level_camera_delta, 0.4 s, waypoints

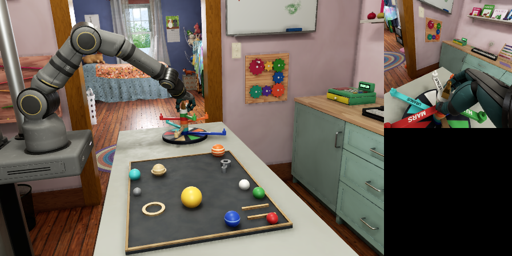R -51 293 1247, -25 85 46, 88 0 48, 32, tips 12 17 105, 17 60 105, 3 61 105. Base. Camera 421, -1 29 96, 100 5 0

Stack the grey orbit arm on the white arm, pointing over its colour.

R511486480500500500514t501494500i500507500m500507500 B500500500
